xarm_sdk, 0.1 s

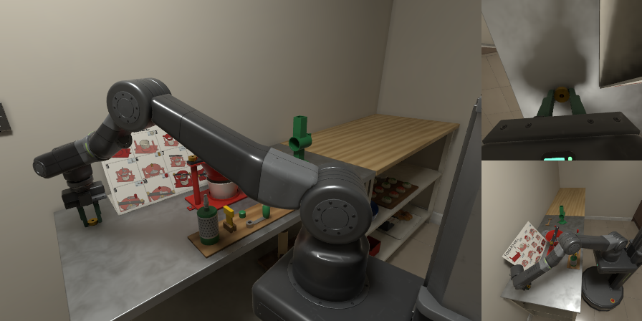R 737 257 18, 0 0 -100, -22 -98 0, 28. Base. Camera -106 421 475, 65 -67 -36, -73 -69 -4
arm.set_servo_cartesian([737.2, 256.8, 17.5, 179.8, 0.0, -12.8])
arm.set_gripper_position(218)
base.move(0.0, 0.0, 0.0)

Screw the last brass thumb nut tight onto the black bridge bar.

arm.set_servo_cartesian([732.9, 245.7, 40.9, 180.3, -0.4, -10.8])
arm.set_gripper_position(0)
